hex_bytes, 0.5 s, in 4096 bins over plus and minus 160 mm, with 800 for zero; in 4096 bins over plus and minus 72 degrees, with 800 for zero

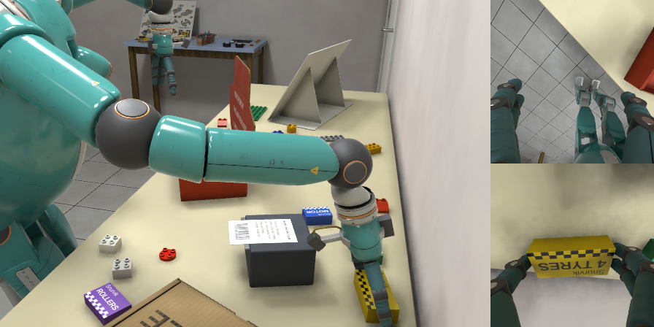R 215 476 580, 30 96 0, 2 -1 100, 103, tips 0 -61 145, 12 59 147, -12 59 147. L -235 322 1315, 0 100 0, 45 -1 -90, 126, tips 0 75 145, 12 -74 147, -12 -74 147. Base. Camera 498, 0 40 92, 100 -1 0

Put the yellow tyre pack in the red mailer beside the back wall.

80080080080080080061F8008AE80C8007707FD8007737FC800800800800800800000800800800800800800800800800800800800
